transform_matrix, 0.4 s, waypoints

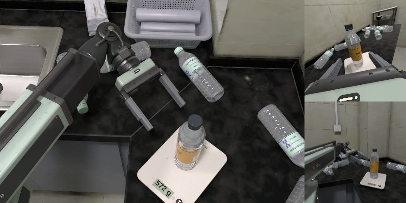R 485 392 153, 63 -70 -33, -75 -67 0, 100. Camera 463 -6 820, -2 55 -84, 100 4 1
matrix: 0.223 -0.745 0.628 0.485 -0.249 -0.667 -0.703 0.392 0.942 0.000 -0.335 0.153; gripper: 0.100

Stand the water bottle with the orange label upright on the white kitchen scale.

matrix: 0.228 -0.734 0.640 0.460 -0.245 -0.679 -0.691 0.416 0.942 0.000 -0.335 0.152
